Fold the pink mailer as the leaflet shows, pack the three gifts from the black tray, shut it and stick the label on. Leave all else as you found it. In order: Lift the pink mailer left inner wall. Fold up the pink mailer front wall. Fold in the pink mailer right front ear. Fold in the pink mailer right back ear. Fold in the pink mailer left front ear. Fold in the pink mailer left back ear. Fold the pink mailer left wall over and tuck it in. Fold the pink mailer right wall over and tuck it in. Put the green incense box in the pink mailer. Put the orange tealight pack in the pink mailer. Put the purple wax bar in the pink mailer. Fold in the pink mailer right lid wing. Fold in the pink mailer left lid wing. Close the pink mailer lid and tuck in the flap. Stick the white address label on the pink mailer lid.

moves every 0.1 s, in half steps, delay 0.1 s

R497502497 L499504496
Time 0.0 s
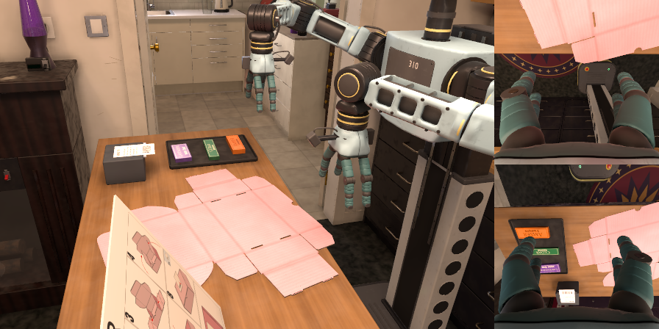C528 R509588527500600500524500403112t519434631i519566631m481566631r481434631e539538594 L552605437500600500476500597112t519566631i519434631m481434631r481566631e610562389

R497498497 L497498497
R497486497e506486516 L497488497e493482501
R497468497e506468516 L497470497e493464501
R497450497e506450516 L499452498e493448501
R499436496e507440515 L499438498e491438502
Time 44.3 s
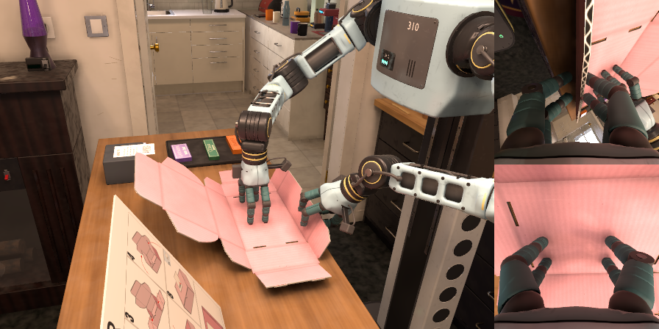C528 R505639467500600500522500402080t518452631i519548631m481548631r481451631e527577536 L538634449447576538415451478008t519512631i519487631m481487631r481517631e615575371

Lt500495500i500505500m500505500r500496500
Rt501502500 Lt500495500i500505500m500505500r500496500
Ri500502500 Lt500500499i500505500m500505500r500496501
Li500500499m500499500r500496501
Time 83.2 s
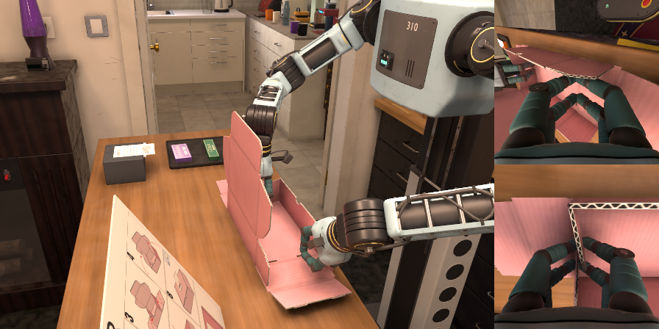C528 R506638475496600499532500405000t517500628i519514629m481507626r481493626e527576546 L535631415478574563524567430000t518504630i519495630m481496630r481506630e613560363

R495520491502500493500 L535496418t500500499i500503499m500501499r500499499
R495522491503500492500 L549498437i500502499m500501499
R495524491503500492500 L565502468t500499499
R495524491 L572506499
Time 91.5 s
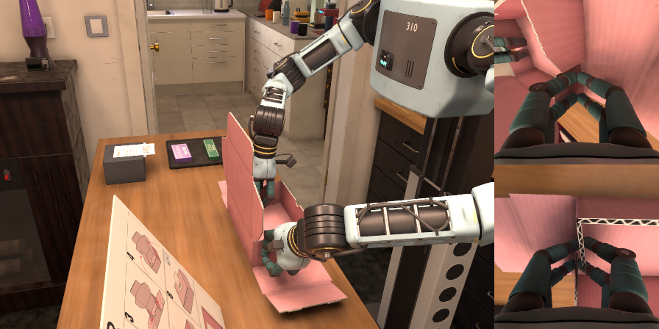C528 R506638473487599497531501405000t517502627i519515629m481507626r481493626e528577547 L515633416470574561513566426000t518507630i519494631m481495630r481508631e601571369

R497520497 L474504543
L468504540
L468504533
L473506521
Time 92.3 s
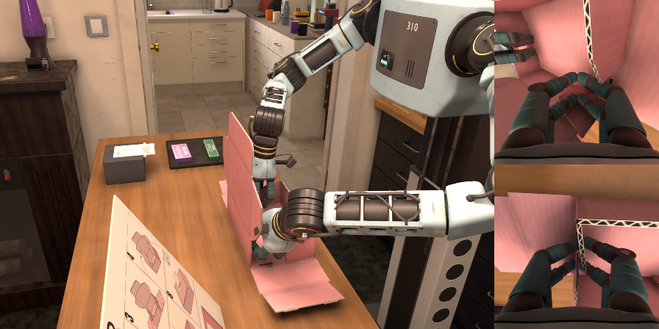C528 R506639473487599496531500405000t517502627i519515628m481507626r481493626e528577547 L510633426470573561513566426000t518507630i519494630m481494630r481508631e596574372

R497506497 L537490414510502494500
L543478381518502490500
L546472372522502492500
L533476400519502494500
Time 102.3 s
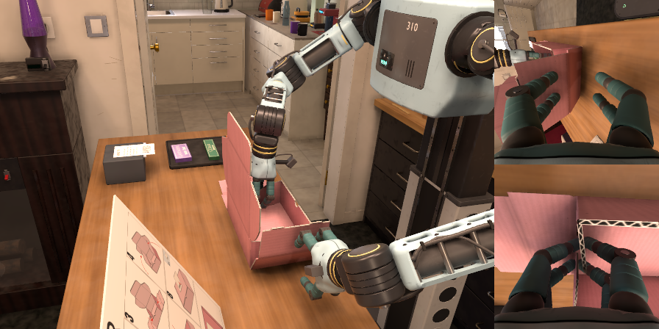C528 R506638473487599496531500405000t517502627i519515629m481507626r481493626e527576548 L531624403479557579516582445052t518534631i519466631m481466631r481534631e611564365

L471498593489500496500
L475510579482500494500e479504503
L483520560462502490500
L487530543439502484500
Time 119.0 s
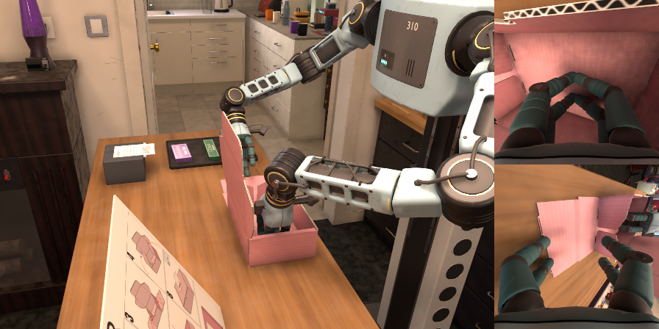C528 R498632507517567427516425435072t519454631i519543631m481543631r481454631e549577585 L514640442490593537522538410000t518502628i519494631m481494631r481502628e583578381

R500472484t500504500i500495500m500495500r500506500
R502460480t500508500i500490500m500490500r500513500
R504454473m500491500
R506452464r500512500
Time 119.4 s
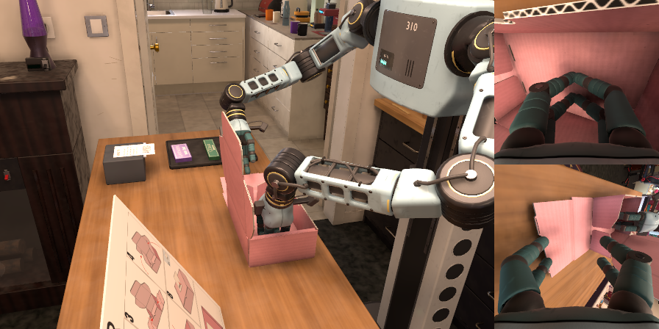C528 R499627506518566427516425436067t518454631i519537631m481537631r481454631e549576586 L514640442491593537522538410000t518502628i519494631m481494631r481502628e583578381

R507456452t500509500i500496500m500496500r500513500
R508464448t500510499i500496499m500496499r500514499
R508478454t500509500i500496499m500496499r500513499
R504490468t500502500i500501500m500501500r500505500
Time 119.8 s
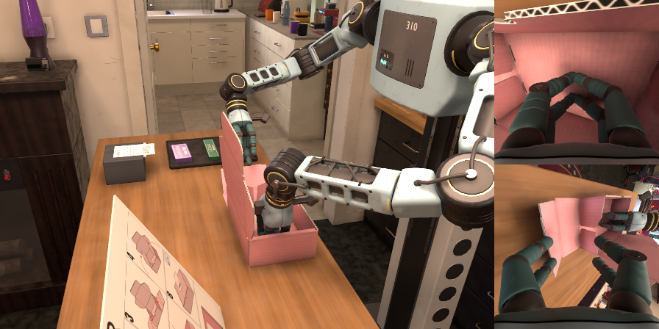C528 R500619501518566427516425436052t518464630i519532631m481532631r481464631e547575586 L514640441490593537522538410000t518502628i519494631m481494631r481502628e583578381

R497496500494500500500t500497501i500504501m500504501r500499501
R489502530493500498500t500495501i500506501m500506501r500495501
R483522554492500499500i500506500m500506500r500495500
R479542565492500499500t500494500i500509500m500509500r500492500
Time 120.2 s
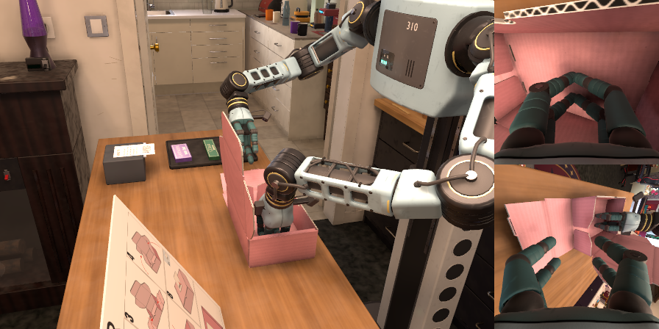C528 R500618500518565426515424437055t518463631i519534631m481534631r481465631e548575586 L514640441490592537522538410000t518502628i519494631m481494632r481502628e583578381

R483564557490500498500
R486570539490500498500
R492556518t500499500
R495534507
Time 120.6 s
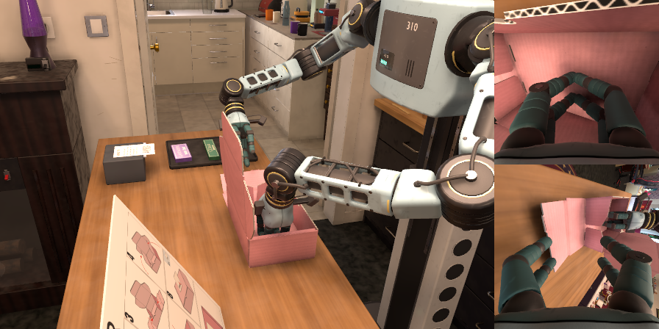C528 R498625510519560422515420442069t518457631i519542631m481542631r481458631e551576587 L514640441490593537522538410000t518502628i519494631m481494631r481502628e583578381

hold
hold
hold
hold
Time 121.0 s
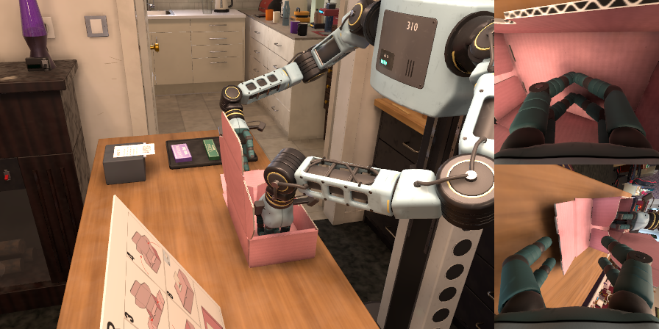C528 R497629511519559421515419443069t518457631i519543631m481543631r481458631e551577586 L514640441490593537522538410000t518502628i519494631m481494631r481502628e583578381

hold
hold
R493504495
hold
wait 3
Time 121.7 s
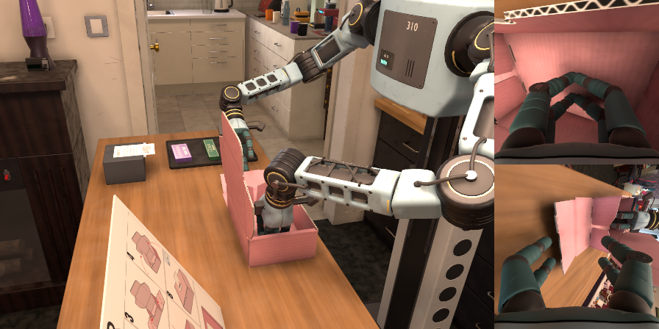C528 R497629511519559422515419443069t518457631i519543631m481543631r481458631e551577586 L514640441490593537522538410000t518502628i519494631m481494631r481502628e583578381

R494510500496498495500
R493518501493498495500
R493522498493498495500
R497522490
R502516477e504500502
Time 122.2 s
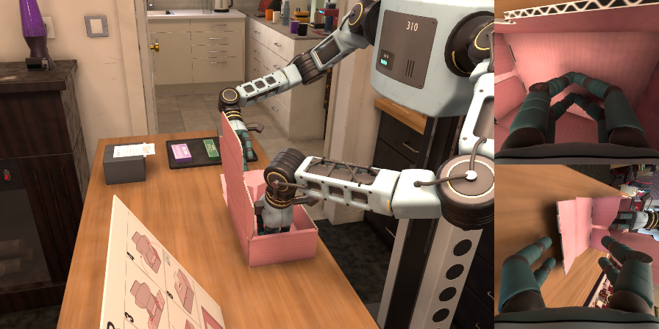C528 R497631511521556420514417445069t518457631i519543631m481543631r481458631e550579584 L514640441491593537522538410000t518502628i519494631m481494631r481502628e583578381

R504510465
R506506458
R508504454r500499500
R507502452
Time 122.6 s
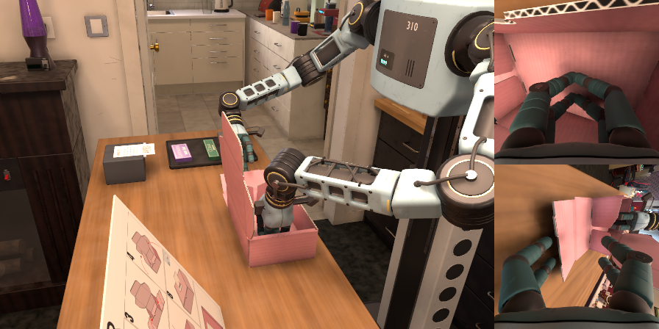C528 R498632506521556420514417446069t518458631i519543631m481543631r481458631e549580582 L514640441490593537522538410000t518502628i519494631m481494631r481502628e583578381

R508500451r500498500
R507498452
R506492455r500499500
R507472459
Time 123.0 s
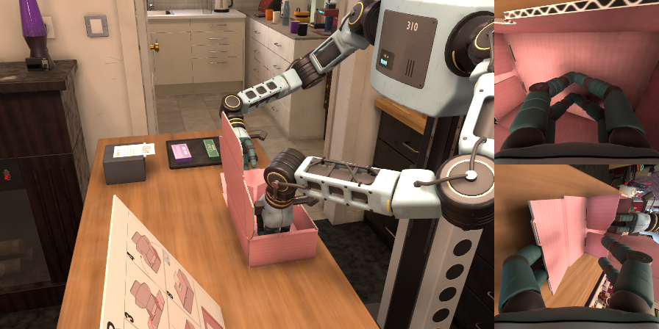C528 R500631499521556420514417446069t518457631i519543631m481543631r481457631e549581580 L514640441490593537522538410000t518502628i519494631m481494631r481502628e583578381

R506448461
R506426458
R508416451r500501500
R512416437
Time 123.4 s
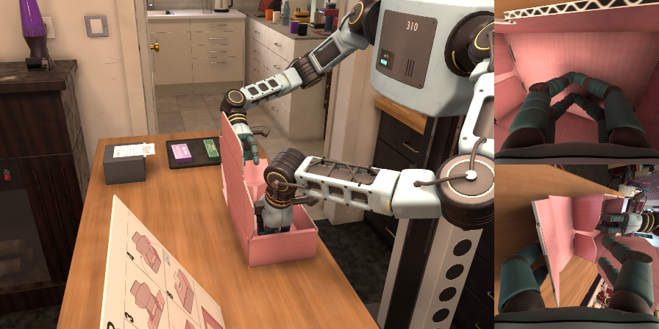C528 R501622493520556420514417445070t518456631i519543631m481543631r481456631e548580581 L514640441491593537522538410000t518502628i519494631m481494631r481502628e583578381

R514422425r500502500
R517432412t500502500e478494487
R520446404e478500477
R521466401r500503500e480506470
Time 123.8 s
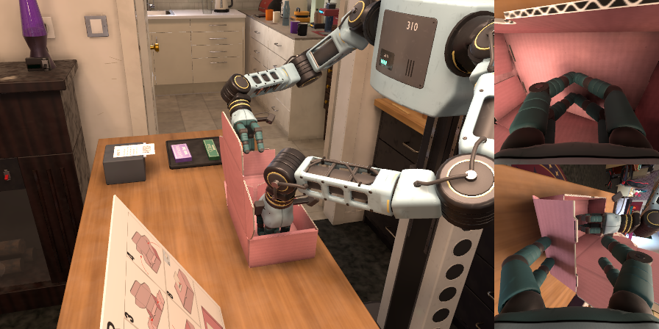C528 R504610481521557420514418445070t518457631i519543631m481543631r481456631e543579577 L514640441490593537522538410000t518502628i519494631m481494631r481502628e583578381

R520484407
R514498425
R509506445
R502508469t500499500
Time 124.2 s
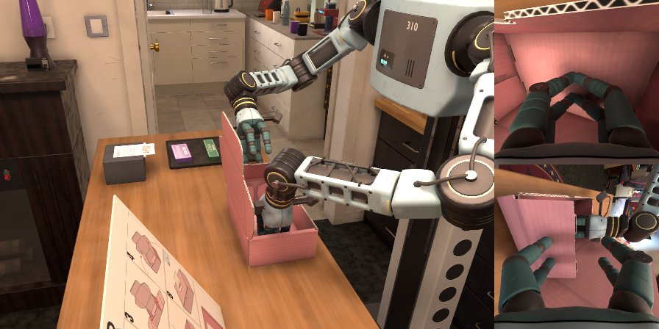C528 R508606468521556420514417445069t518458631i519543631m481543631r481457631e540581570 L514640441490593537522538410000t518502628i519494631m481494631r481502628e583578381

hold
R498506491
hold
hold
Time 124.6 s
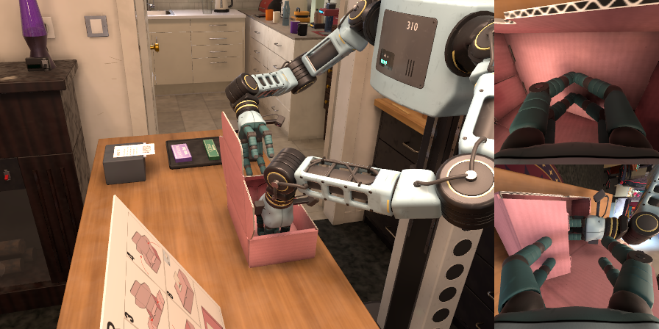C528 R508607465521556420514417445069t518457631i519543631m481543631r481458631e539582569 L514640441490593537522538410000t518502628i519494631m481494631r481502628e583578381

Rr500499500
R495498515t500505500i500495500m500496500r500505500
R489484552500500500500
R483478591503502500500t500505500m500496500r500505500
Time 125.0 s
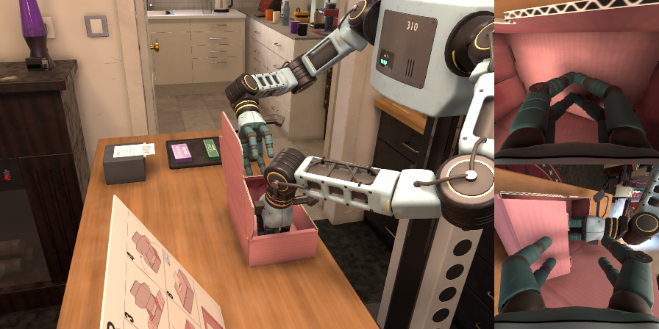C528 R508606467521556420514417445065t518459631i519541631m481542631r481461631e540581571 L514640441490592537522538410000t518502628i519494631m481494632r481502628e583578381

R481484619t500505500i500495500m500496500r500504500
R480502630t500504500i500495500m500496500
R481520635m500495500
R481538629500498500500t500510499i500485498m500485498r500515498
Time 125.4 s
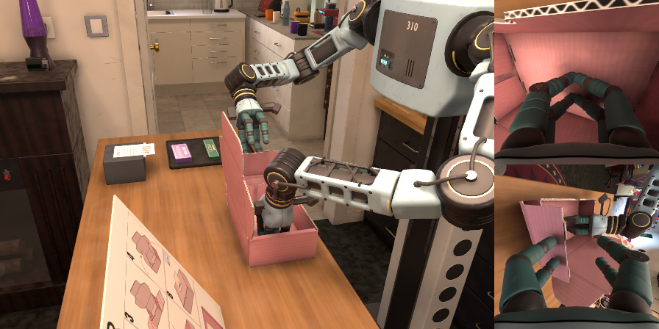C528 R506604485520557420513418444055t518465631i519535631m481537631r481465631e546575584 L514640441490593537522538410000t518502628i519494631m481494631r481502628e583578381

R483556622t500501500i500499500m500498500r500501500
R488570603
R491584576
R497590542e523504512
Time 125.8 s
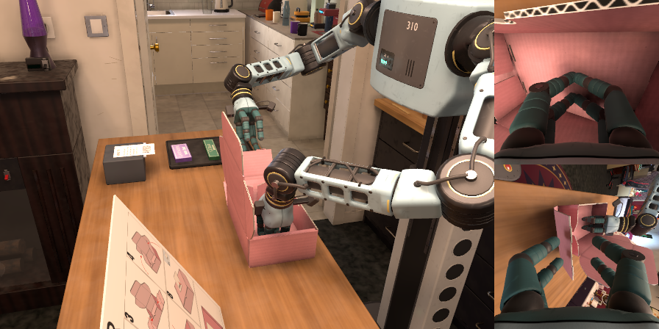C528 R504611503520557420514418445047t518468631i519531631m481532631r481469631e551572591 L514640441490592537522538410000t518502628i519494631m481494631r481502628e583578381

R501588510
R502572490r500499500
R502546487
hold
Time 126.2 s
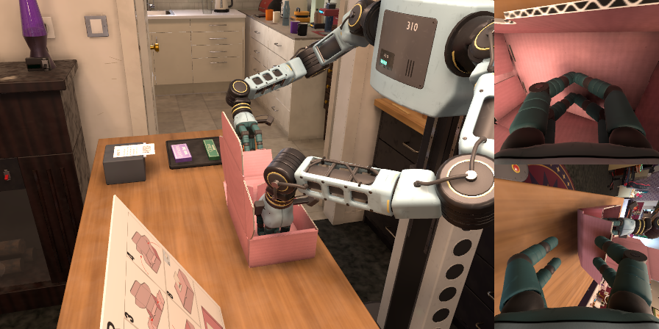C528 R504624508520557420514418445051t518466631i519533631m481534631r481467631e553575590 L514640441490593537522538410000t518502628i519494631m481494631r481502628e583578381

hold
R496506495
hold
R498504491
R504502465
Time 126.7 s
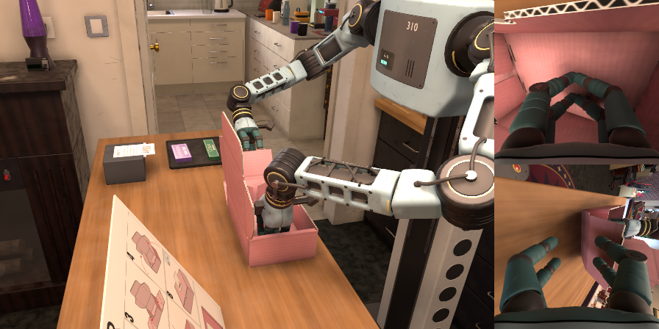C528 R504626507520557420514418445051t518466631i519534631m481534631r481466631e553576589 L514640441490593537522538410000t518502628i519494631m481494631r481502628e583578381

R513500431
R519488405
R523476391
R523474388503500500500
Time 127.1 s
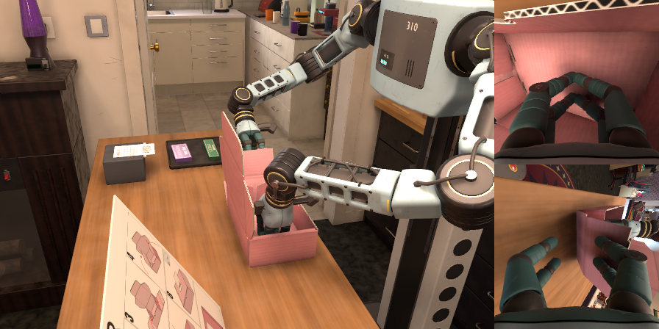C528 R506626499520557421514418444051t518466631i519534631m481534631r481466631e552578586 L514640441490593537522538410000t518502628i519494631m481494631r481502628e583578381

R524484390507500502500
R521496401513500502500
R517508415520500504500
R512520434539500509500
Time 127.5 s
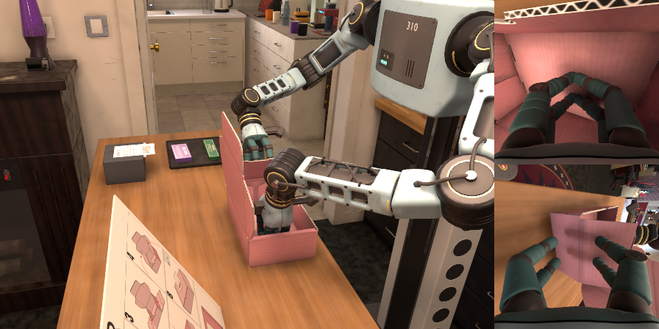C528 R511622482520560423514420442051t518466631i519534631m481533631r481466631e548582579 L514640441490593537522538410000t518502628i519494631m481494631r481502628e583578381

R510530450563500515500m500501500
R504538462581500521500
R501540470585502522500m500501500
R497532481564502519500
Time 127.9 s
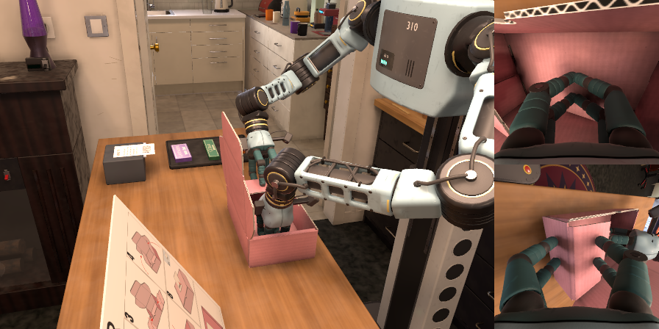C528 R513627473515583447520445419052t518466631i519534631m481535631r481465631e537582566 L514640441490593537522538410000t518502628i519494631m481494631r481502628e583578381

hold
hold
R495508497506500500500
R495506497m500499500
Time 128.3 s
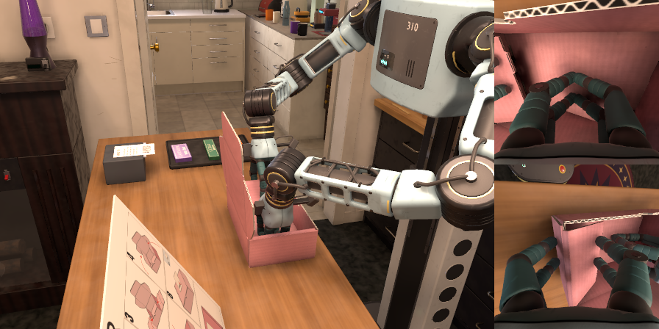C528 R513630472508594466523465409053t518465631i519534631m481535631r481465631e534581560 L514640441490592537522538410000t518502628i519494631m481494631r481502628e583578381

hold
hold
R496506498m500500499r500505500
R496508501m500501500
R494510502504500502500t500505499i500493499m500493499r500507499
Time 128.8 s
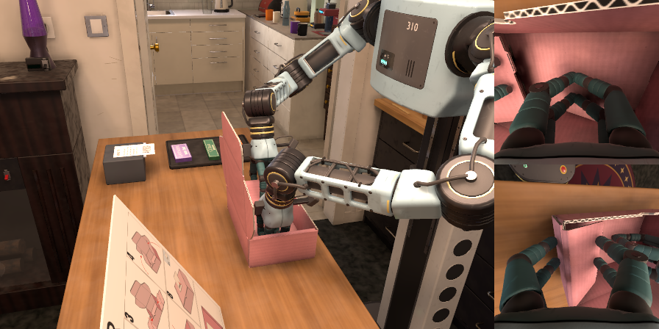C528 R513630472509594466523465409053t518466631i519535631m481535631r481467631e534581560 L514640441490592537522538410000t518502628i519494631m481494632r481502628e583578381

R494512502510500502500t500506499i500490498m500490499r500508498
R494514502513500502500t500506500i500490499m500490499r500508499
R494514502513500502500t500504500
R496514501513500502500i500496500m500496500
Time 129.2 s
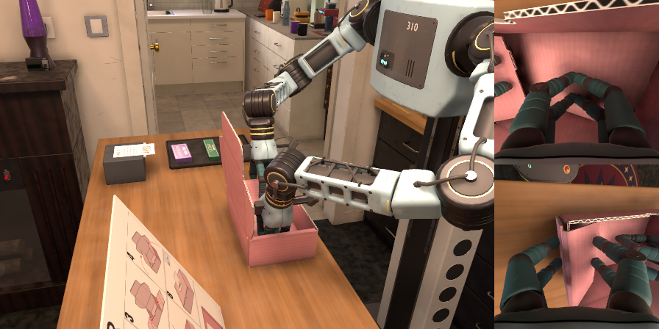C528 R513631474508595471523470407042t518471631i519528630m481529630r481471630e534581559 L514640441490593537522538410000t518502628i519494631m481494631r481502628e583578381

R496514501513500502500t500503499i500496499m500496499r500506499
R496514501513500502500t500507499i500489498m500490498r500511498
R494514502513500502500t500508499i500488498m500488498r500511498
R495514504513500502500t500508499i500487497m500487498r500512498
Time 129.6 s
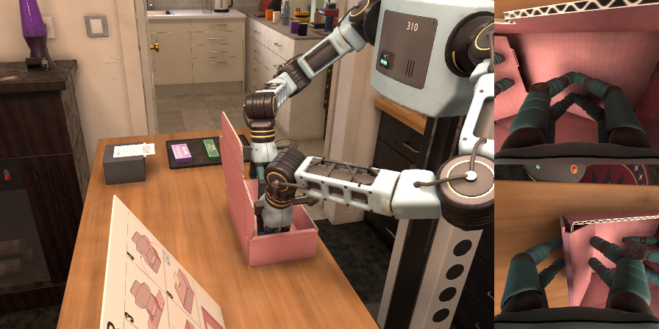C528 R513633474506597477523476406032t518476630i519524630m481524630r481477630e533581556 L514640441490592537522538410000t518502628i519494631m481494632r481502628e583578381

R495514504511500504500t500508498i500488497m500488497r500513497
R494512502511500504500t500508498i500488497m500488497r500513497
R496512501513500502500t500508499i500489497m500489497r500513497
R496512501513500502500t500507499i500489497m500489497r500512496
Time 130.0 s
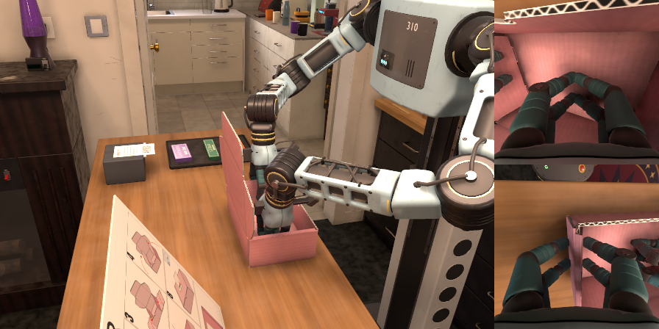C528 R512634476504599483523483404013t518485628i519513628m481514628r481486628e532581555 L514640441490593537522538410000t518502628i519494631m481494631r481502628e583578381

R496512498513500502500t500507498i500489496m500489496r500513495
R496514498513498502500i500488495m500488495r500513495
R497514497513498502500t500506498i500487494m500487494r500513495
R496516495511500501500t500507498i500486494m500486494r500514495
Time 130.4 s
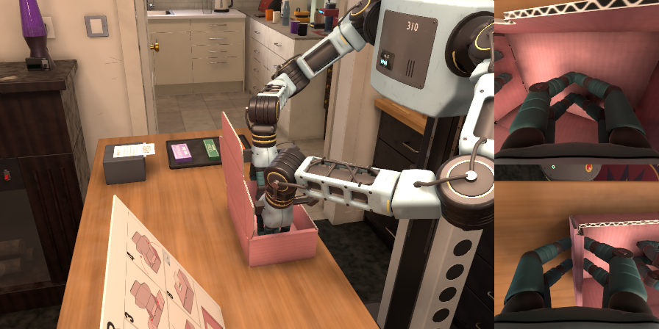C528 R512634476502599490524490403008t518488628i519511628m481512628r481489628e531580552 L514640441490592537522538410000t518502628i519494631m481494631r481502628e583578381

R496516495508500501500i500486494m500486494r500515494
Rt500507497i500485493m500486493r500516493
Rt500508497i500485493m500485493
Rt500508496i500484492m500484492r500517492
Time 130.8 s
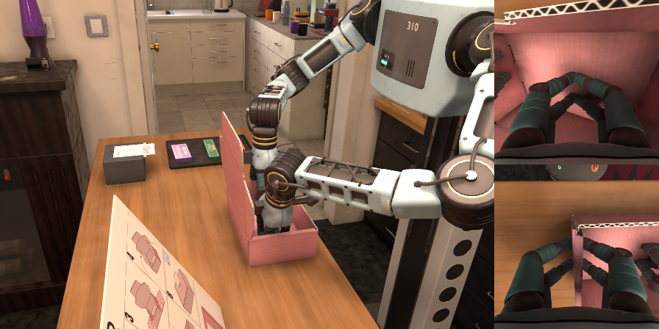C528 R512635476501600494524494403005t518489628i519510628m481510627r481490627e531580550 L514640441490593537522538410000t518502628i519494631m481494631r481502628e583578381

Rt500509496r500518491
Ri500483491m500483491r500519491
R498514494t500510496i500482490m500482490r500520490
Rt500511495i500481489m500481489r500521489
Ri500480489m500480489
Rt500512494i500479488m500479488r500523487
Rt500513494i500478487m500478487r500524487
hold
Rt500514493i500476485m500476485r500525485
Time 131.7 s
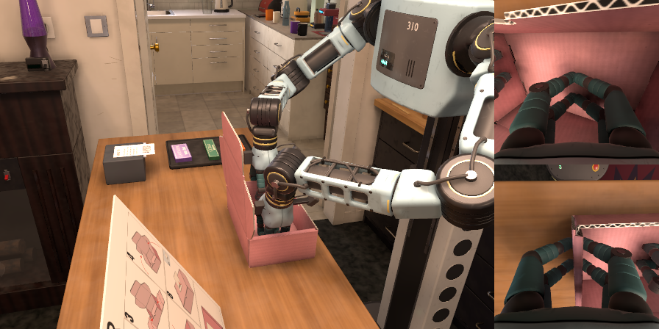C528 R512635477501600495524495403003t518490627i519509627m481509627r481490627e531580550 L514640441490593537522538410000t518502628i519494631m481494631r481502628e583578381

Ri500475484r500526484
hold
L499512498
L499498498
L496476498502500499500
L495442504513500502500
L489410515524500506500
L470402542536500509500e492486494
